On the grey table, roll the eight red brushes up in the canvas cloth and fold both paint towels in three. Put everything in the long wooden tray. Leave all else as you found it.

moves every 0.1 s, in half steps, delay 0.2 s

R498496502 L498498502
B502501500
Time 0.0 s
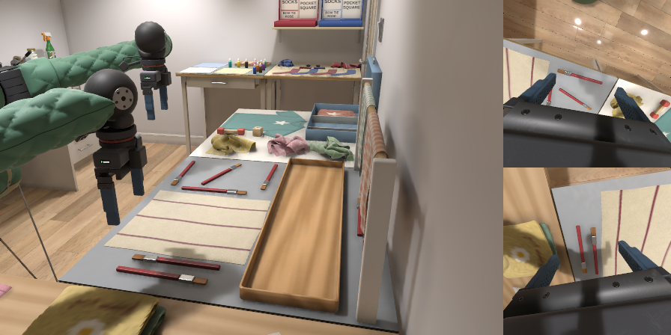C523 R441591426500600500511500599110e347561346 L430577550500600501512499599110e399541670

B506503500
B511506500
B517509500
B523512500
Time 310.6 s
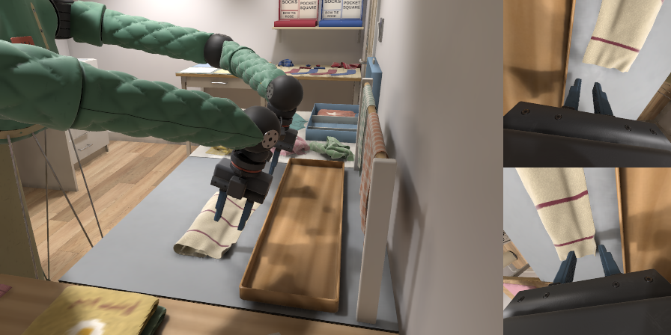C523 R487607442475597506593525475052e403511370 L508603506483599504404483523023e470536619

R478492538498500488500 L490476558494500476500
R480494536496500488507 L490478558494500478500
R480498538498500488500e514498510 L488478560494500476500
R480500540498500490508e516500510 L484478562494500474500e490498534
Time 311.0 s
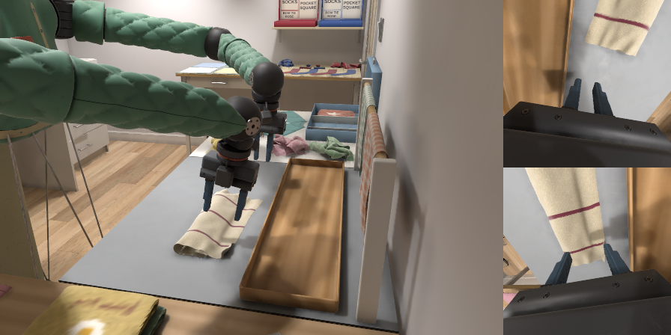C523 R483606449483598504595518475067e401510368 L507599516498600500403498523023e468531636

R480504546498498488500 L476478568494500472500e474490578
R480506548498498488507 L470478572492500470500
R480508550498498488500 L468480574492498470500
R480510548496500488506 L468482568494498472500
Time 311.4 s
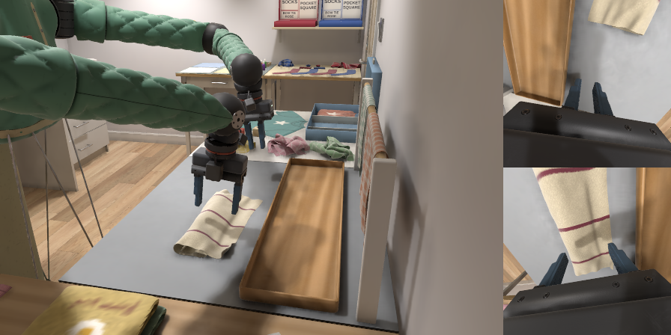C523 R479607458491600502597509476082e402509369 L503595529518598496404519523023e462528654

R482510542498500490500 L470484562494498474500
R484508536498498492500 L474486554494500478500
R488506526498498494500 L478490540496500484500
R492504520 L484492528498500490500
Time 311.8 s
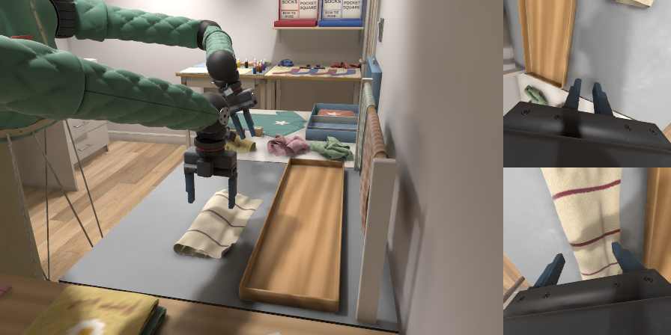C523 R476610466498600500597502476088e404511371 L497592542537593492410538521023e454528670

R496500510500500498500 L492494512498500494500
R498498504500500498503
hold
hold
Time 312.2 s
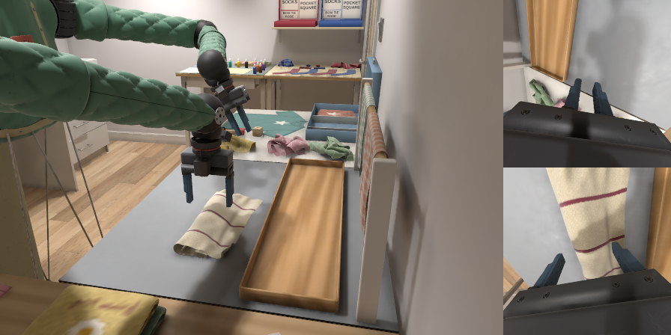C523 R475610469500600500597500477088e406512372 L495591546542590490412543520023e451528675

R498496502
hold
hold
R498506502
R500516502500500500497
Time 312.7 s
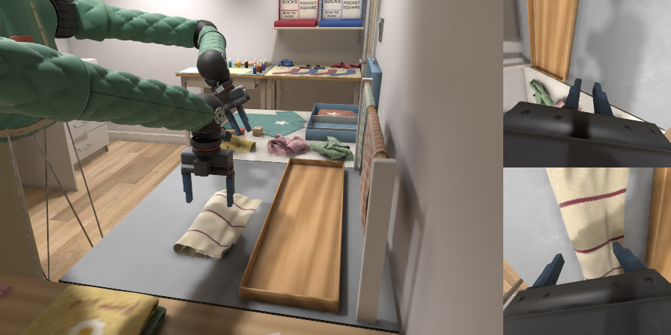C523 R475610469500600500597500477091e406512372 L495591546542590490412543520023e451528675

R500526500
R502528500
R500528500
R498524500
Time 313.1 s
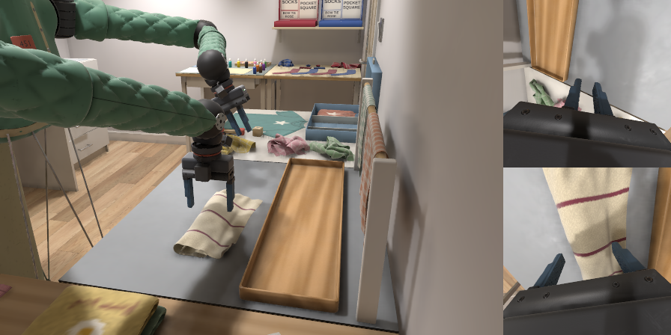C523 R475616469500600500597500477088e406514373 L495591546542590490412543520023e451528675

R498522502e514514512
R498520502e514512512
R498514502e512510510
R498510500e510508508
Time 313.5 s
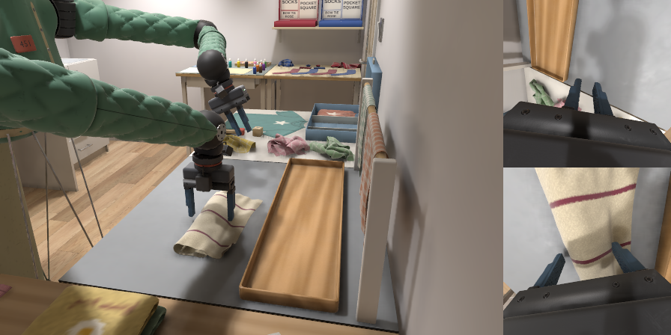C523 R476621469500600500597500477088e408516374 L495591545542590490412543520023e451528675

hold
R498498500
R498496500500500500496
hold
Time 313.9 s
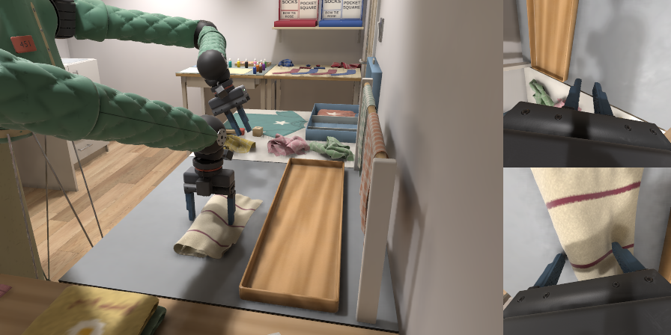C523 R475622468500600500597500477088e408517374 L495591545542590490412543520023e451528675

R498498502
R496498502500500500497
R494498502500500500497
R494496502500500500497
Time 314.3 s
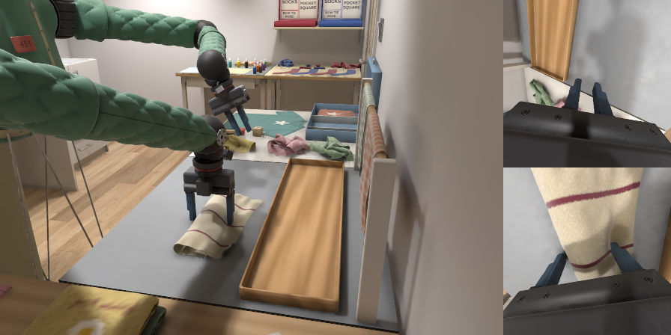C523 R475622469500600500597500477082e408517374 L495591546542590490412543520023e451528675

R494496502500500500497
R496496502500500500497
R498498502500500500497
R498498502500500500497
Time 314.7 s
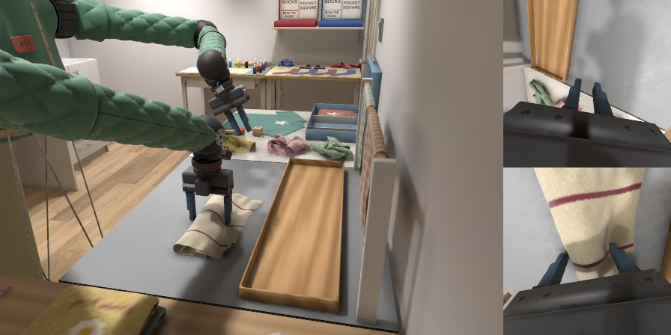C523 R475622469500600500597500477075e407517374 L495591546542590490412543520023e451528675

R498496502500500500497
R496496502500500500497
R498496502500500500497
R498498500500500500497
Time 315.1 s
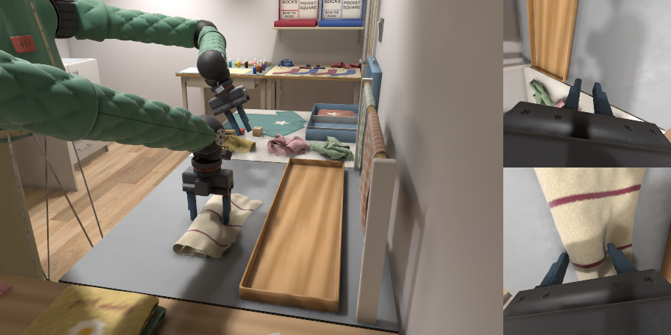C523 R475622469500600500597500477069e407517374 L495591546542590490412543520023e451528675

R498498500500500500497
R498498500500500500497
R498496502500500500497
R498496502498500500497
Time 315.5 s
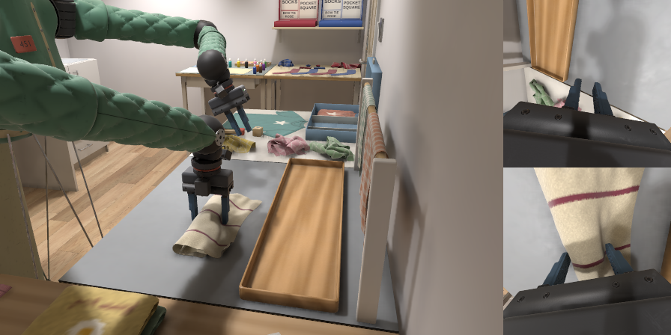C523 R475622469500600500597500477065e407517373 L495591546542590490412543520023e451528675

R498498502498500500497
R498498502500500500497
R498498502500500500497
R498496500500500498497
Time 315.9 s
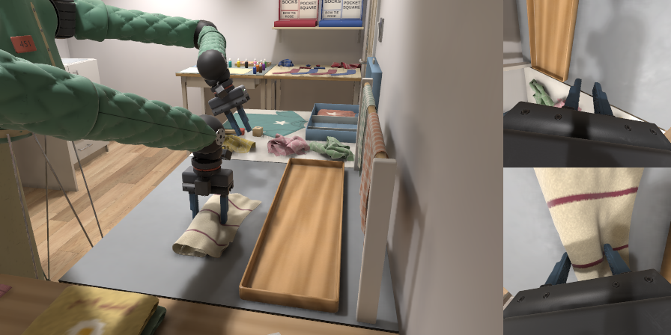C523 R475622469500600500597500477059e408517374 L495591546542590490412543520023e451528675

R498496500500500498497
R498496500500500500500
R498498502500500500497
R498498502
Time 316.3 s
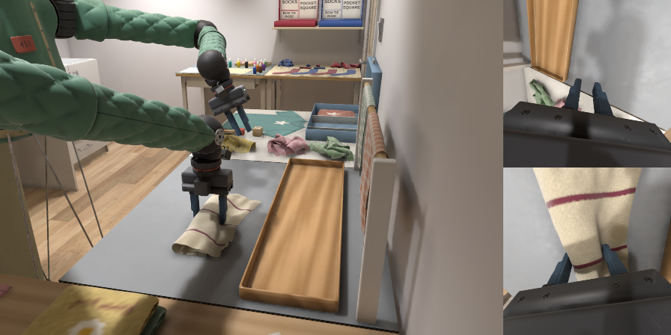C523 R475622469500600500597500477055e407517373 L495591546542590490412543520023e451528675

hold
R498496502500500500497
R498496502500500500497
R498498502500500500497
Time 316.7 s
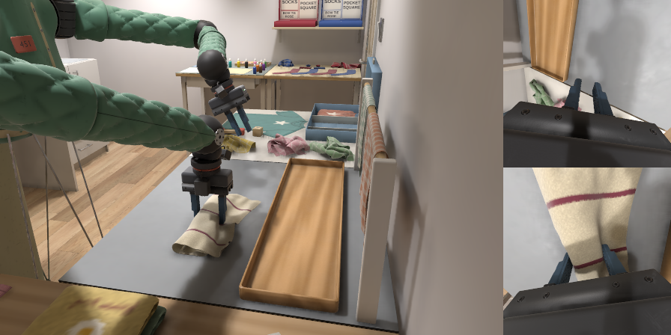C523 R475622469500600500597500477051e407517373 L495591546542590490412543520023e451528675

hold
R498498500500500500497
hold
R498496502500500500497
R498496502500500500497
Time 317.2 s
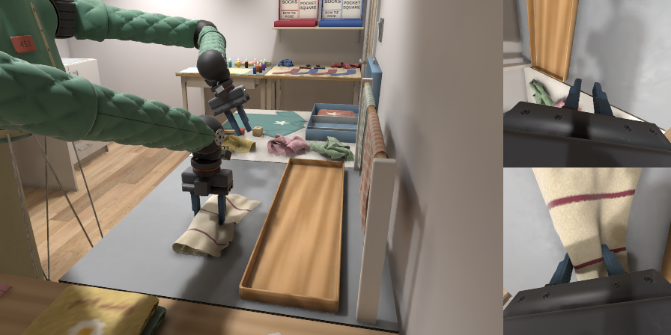C523 R474622469500600500597500476050e407517373 L495591546542590490412543520023e451528675

R498498502500500500497
R498498500500500500497
R498498500500500500497
hold
R498496502500500500497
hold
R498498502500500500497
R498498500500500500497
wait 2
R498498502498500500497
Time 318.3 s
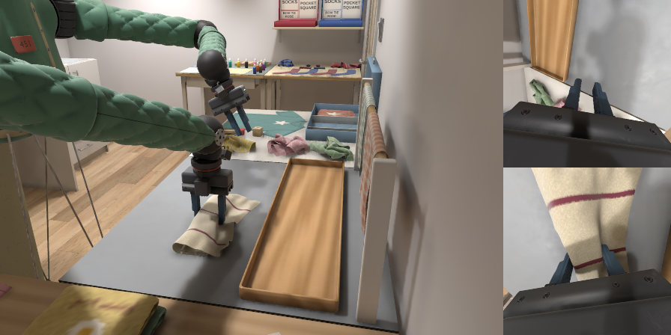C523 R474622469500600501597500476050e407517373 L495591546542590490412543520023e451528675

R498498502498500500497
hold
hold
hold
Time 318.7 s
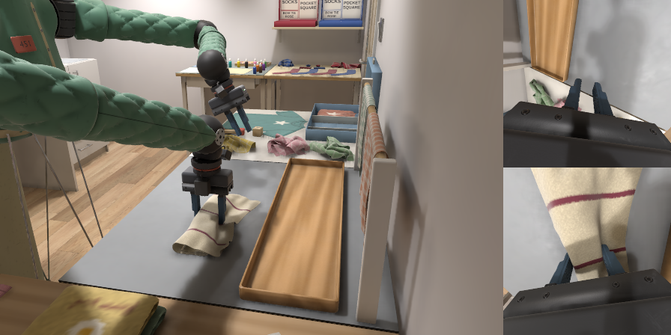C523 R474622469500600500597500476050e407517374 L495591546542590490412543520023e451528675

hold
R498494502
R498490502
R498484502500500500497
R498482500500500500497
R498480500500500500497
R498480502500500500497
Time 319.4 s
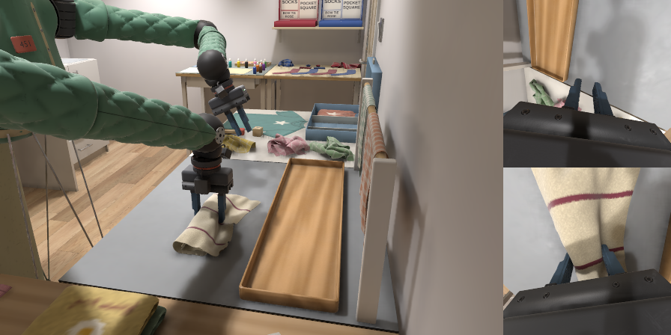C523 R474621469500600500597500476049e407516373 L495591546542590490412543520023e451528675

R498484502500500500497
R498488502500500500497
R498490502500500500497
R500492502500500498497
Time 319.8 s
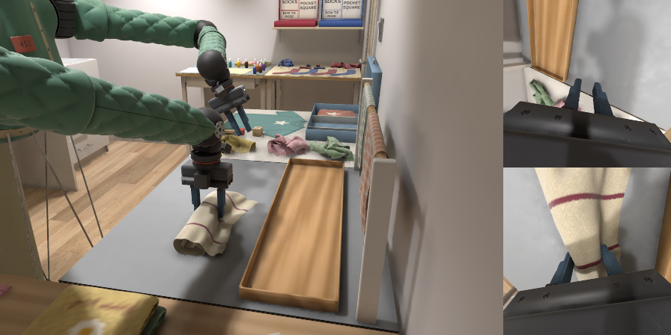C523 R474618469500600500597500476049e407515373 L495591546542590490412543520023e451528675

R500496502500500498497
R498496502500500500497
R498496502500500500497
R498496500500500500497
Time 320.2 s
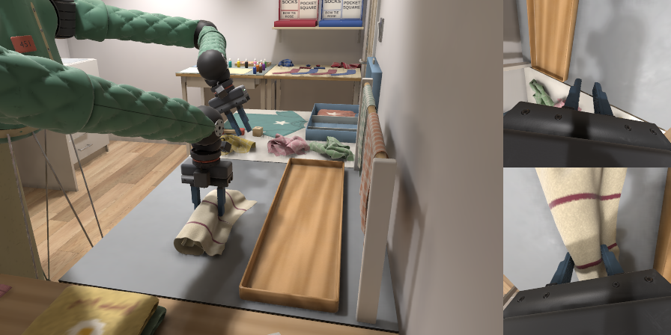C523 R475617469500600500597500476049e406515373 L495591546542590490412543520023e451528675

R498496500500500500497
R498496502500500500497
R500492502500500500497
R500488500500500500497
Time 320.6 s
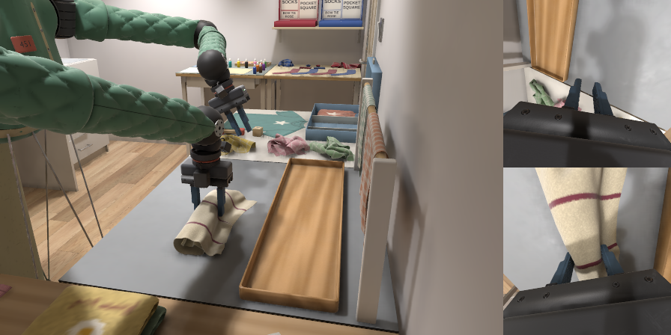C523 R474617469500600500597500476049e406515373 L495591545542590490412543520023e451528675

R502480498500500500497
R502474498500500500497
R504470496500500500497e506488504
R506470494500500500497e506488504
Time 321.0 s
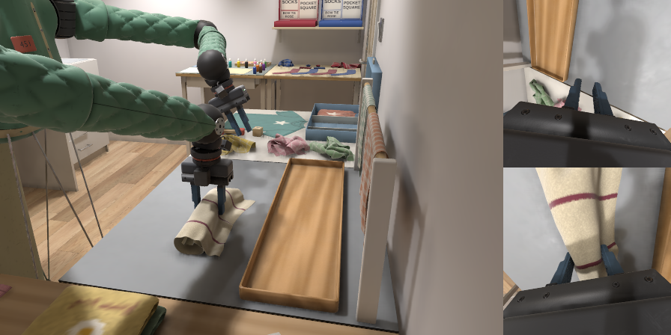C523 R475615468500600500597500476048e406514372 L495591545542590490412543520023e451528675

R510472490500500500497e506488504
R514474486498500500497
R522472480498500500497 L498496502
R524474478500500500500
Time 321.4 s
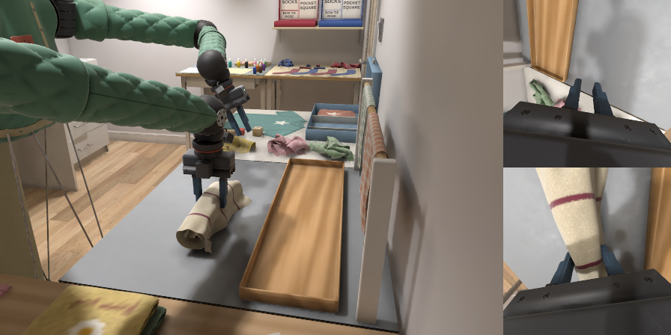C523 R477610466500600500597500476048e405510371 L495591546542590490412543520023e451528675

R520480480500500500497
R514486484500500498497
R508490492500500498497
hold
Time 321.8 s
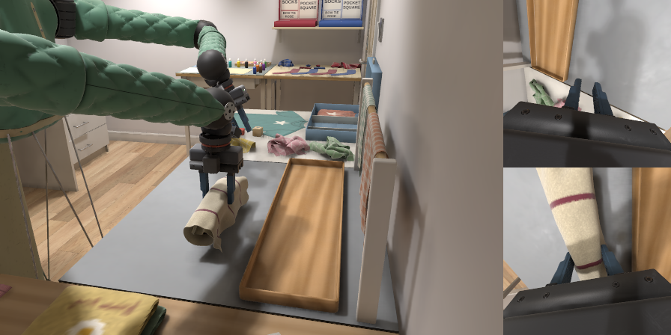C523 R482606462500600500597500477048e404509371 L495591546542590490412543520023e451528675

R498496502500500500497
R498496502500500500497
R498496502500500500497
R498496502498500500497
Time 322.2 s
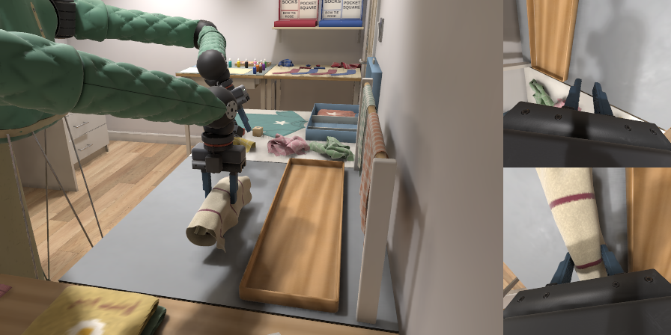C523 R482605461500600500597500476048e404509370 L495591546542590490412543520023e451528675

R498496502498500500497
R498496502500500500497
R498496500500500500497
R498496500500500500497
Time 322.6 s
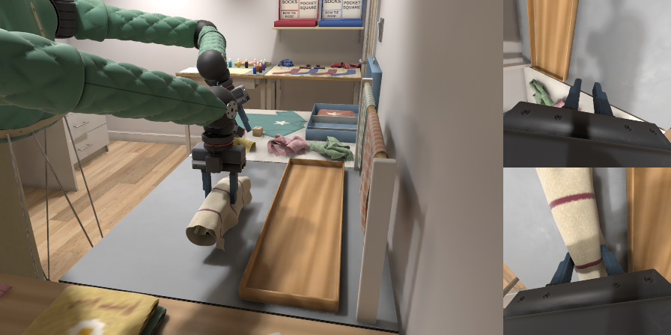C523 R483605461500600500597500476048e404509371 L495591546542590490412543520023e451528675

R498496502500500500497
R498496502500500500497
R498496502500500500497
R498496502500500500497
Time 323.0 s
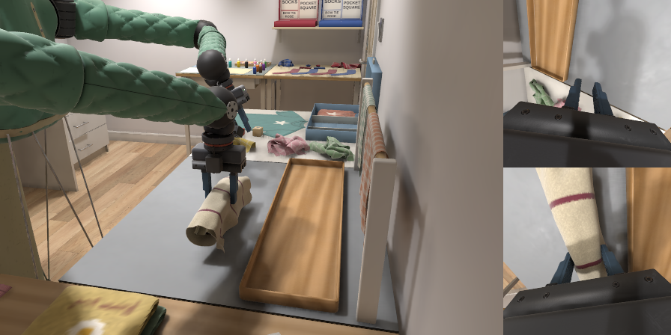C523 R483605461500600500597500476048e404509370 L495591546542590490412543520023e451528675

R498496502500500500497
R500496500500500500497
R506498494500500500497
R514500486500500500497
R524502478500500500497
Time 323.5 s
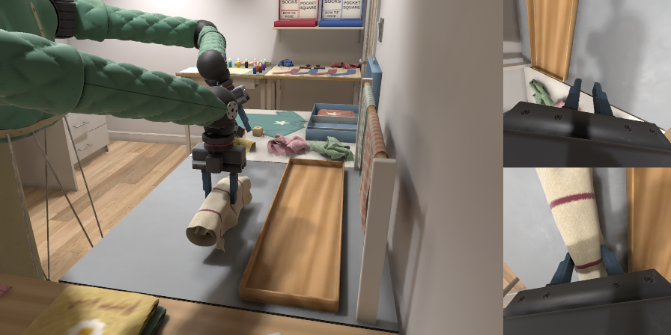C523 R483606461500600500597500477048e404509370 L495591546542590490412543520023e451528675

R532502470500500500497
R538504466500500498497
R540506464498500498497
R540504466e522502516
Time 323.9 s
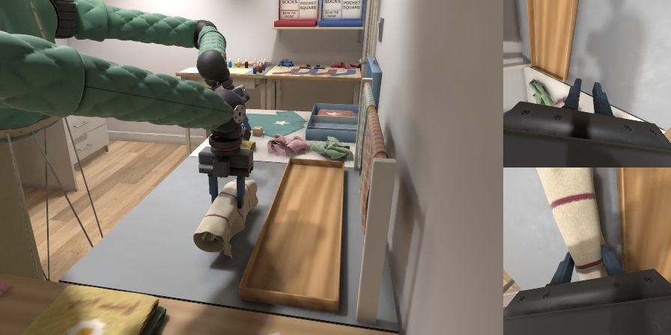C523 R490607455500600501597500477048e404510370 L495591546542590490412543520023e451528675

R538502472500500500497 Le504498494
R536500476500500500497
R534500476
R532502478
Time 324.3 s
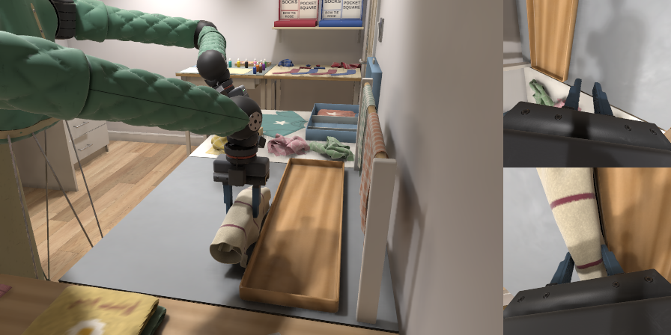C523 R497608449500600500597500476048e406509372 L495591546542590490412543520023e451527675

R532500480500498498497
R530500482
R530500484
R528500488500500500497
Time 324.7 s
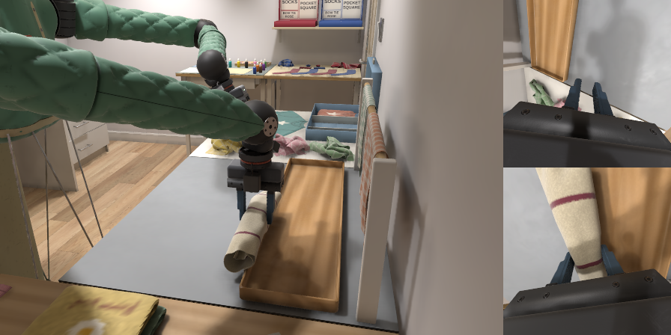C523 R505610443500600500597500477048e408511373 L495591545542590490412543520023e451527675

R528500490
R526502492498500500497
R524504494498500498497
R524508496500500498497
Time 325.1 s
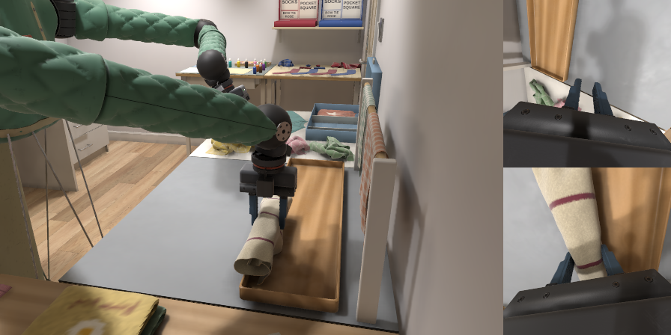C523 R511611441500600500597500477048e410512376 L495591546542590490412543520023e451527675

R520510496500500500497
R520510496500500500497
R520508496500500500497
R520508496
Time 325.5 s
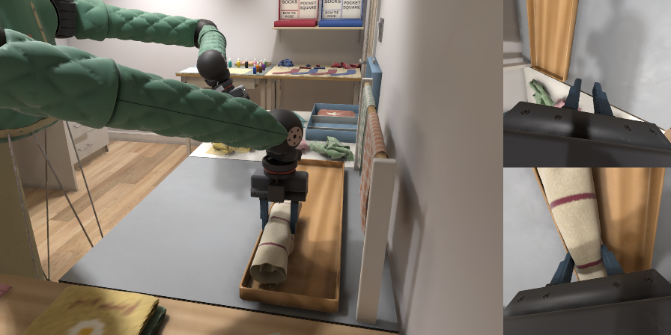C523 R515613440500600500597500477048e413514378 L495591546542590490412543520023e451527675

R518508498
R518510498
R518508498
R518508496
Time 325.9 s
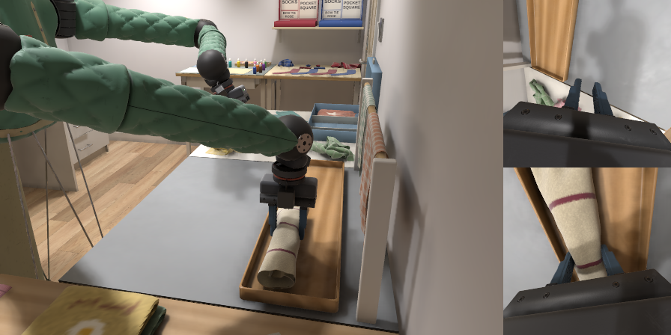C523 R520616439500600500597500477048e416515381 L495591546542590490412543520023e451527675

R516506498
R514506498
R514504498
R512506498
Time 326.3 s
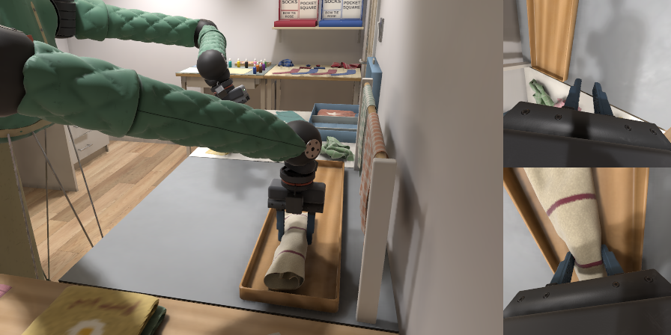C523 R524618438500600500597500477048e418517383 L495591546542590490412543520023e451527675

R512502500
R508498500
R504500498
R500500500498500498497
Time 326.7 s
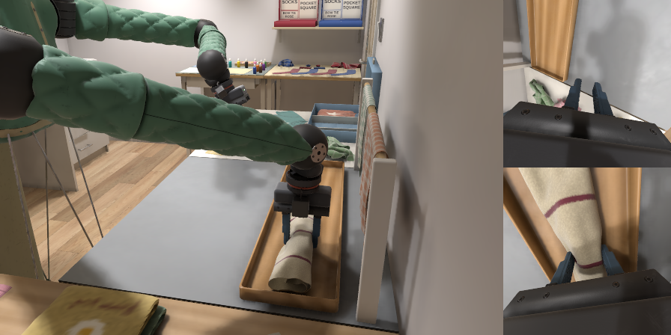C523 R527619438500600501597500478048e420518385 L495591546542590490412543520023e451527675

R498498500498500498497
hold
R498498500500500500497
R498498500500500500497
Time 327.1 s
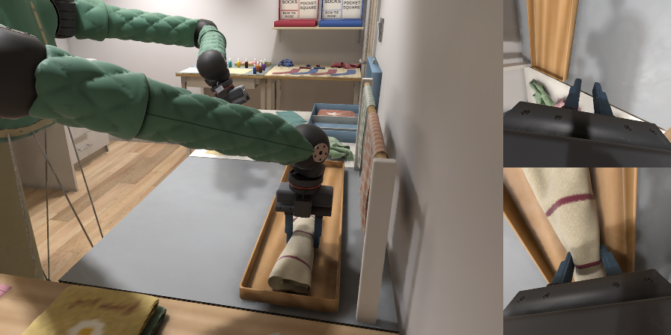C523 R527619437500600500597500478045e420518385 L495591546542590490412543520023e451527675

R498498500500500500497
R498498502500500500497
R498498502500500498497
R498500502500500498497
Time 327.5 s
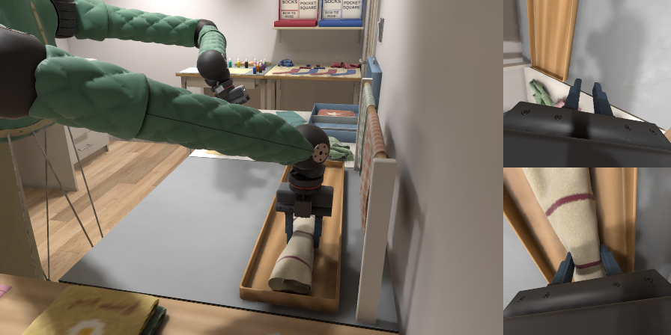C523 R527619437500600500597500478045e420518385 L495591546542590490412543520023e451527675

R498500500500500500497
R498498500500500500497
hold
R498500500500500500497
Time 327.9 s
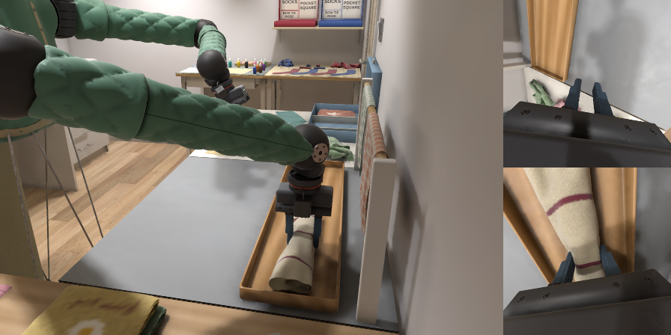C523 R527619437500600500597500478042e420518385 L495591546542590490412543520023e451527675

hold
R498498502500500500497
hold
R496500500498500500497
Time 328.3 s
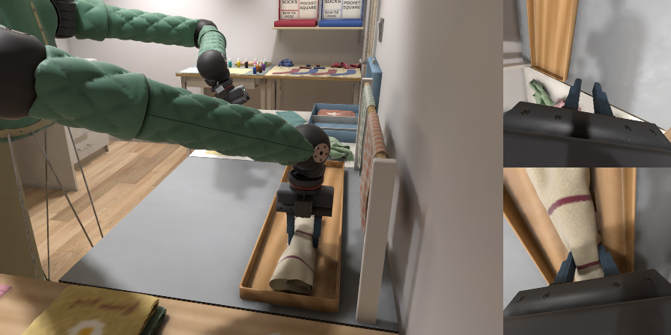C523 R527619437500600500597500478040e420518385 L495591546542590490412543520023e451527675

hold
R496500500500500500497
hold
hold
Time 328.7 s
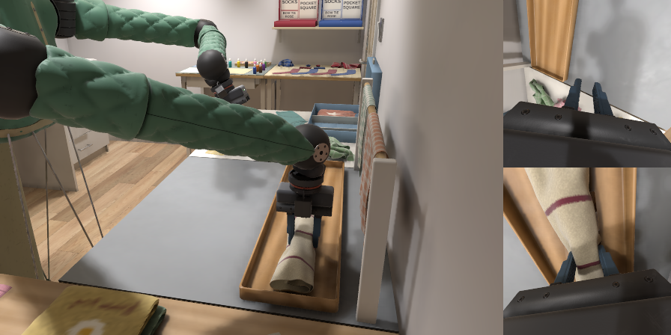C523 R527619437500600500597500478039e420518385 L495591546542590490412543520023e451527675

hold
hold
hold
hold
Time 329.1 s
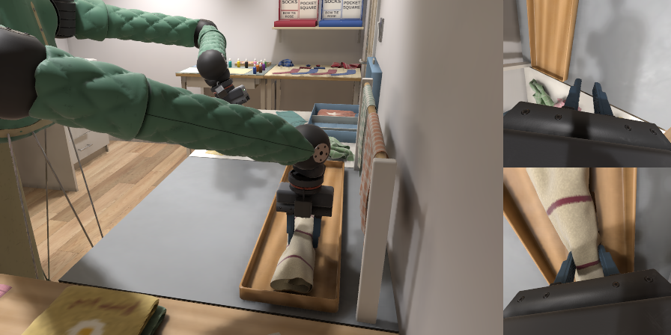C523 R527619437500600500597500478040e420518385 L495591546542590490412543520023e451527675

hold
hold
hold
hold
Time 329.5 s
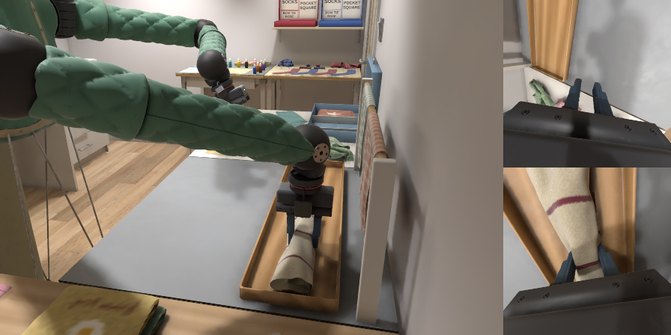C523 R527619437500600500597500478040e420518385 L495591546542590490412543520023e451527675

hold
hold
hold
hold
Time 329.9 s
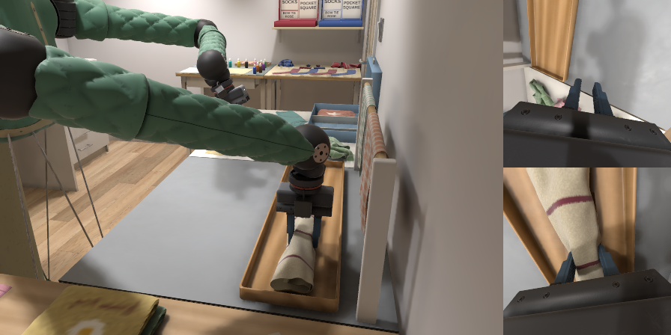C523 R527619437500600500597500478040e420518385 L495591546542590490412543520023e451527675

hold
hold
hold
hold
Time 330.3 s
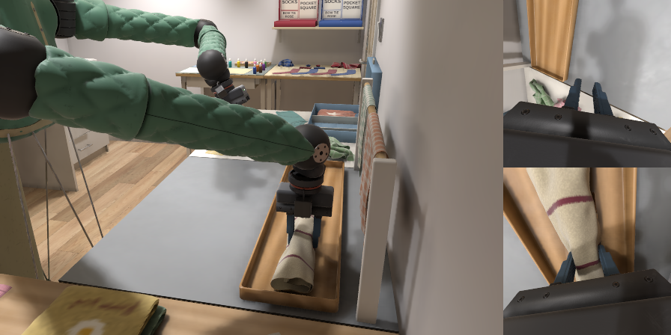C523 R527619437500600500597500478040e420518385 L495591546542590490412543520023e451527675

hold
hold
hold
hold
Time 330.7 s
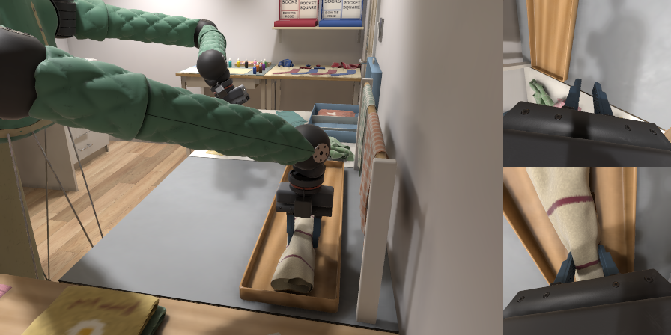C523 R527619437500600500597500478040e420518385 L495591546542590490412543520023e451527675

hold
hold
hold
hold
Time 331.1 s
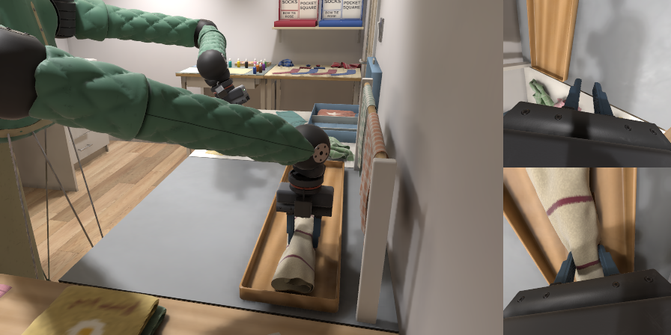C523 R527619437500600500597500478040e420518385 L495591546542590490412543520023e451527675

hold
hold
hold
hold
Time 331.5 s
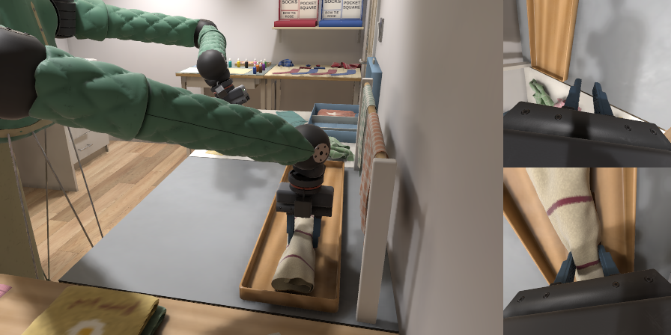C523 R527619437500600500597500478040e420518385 L495591546542590490412543520023e451527675

hold
hold
hold
hold
